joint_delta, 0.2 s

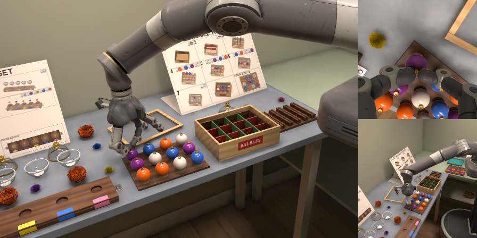R joints -60 71 -44 69 30 70 60, 611 403 854, 0 -1 -100, 36 -93 1, 2, tips 0 -15 158, 30 119 162, 0 11 160, -30 122 159. Torso joints 822. Base. Camera -213 811 1455, 70 -51 -49, -62 -78 -7

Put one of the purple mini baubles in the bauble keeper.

R500500500499499501500498t500503498i500497502m500495498r500492506 B500500500
